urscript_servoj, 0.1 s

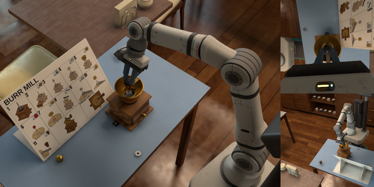R joints -13 15 88 17 77 -90, 547 182 216, -5 28 -96, 99 16 0, 23. Torso joints 329. Camera -115 705 1245, 45 -40 -80, -65 -76 1
servoj([-0.2332, 0.2669, 1.5274, 0.3003, 1.3379, -1.5669])
rq_move(201)
set_torso([0.329])

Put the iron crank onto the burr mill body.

servoj([-0.2332, 0.2669, 1.5299, 0.3005, 1.3352, -1.5677])
rq_move(168)
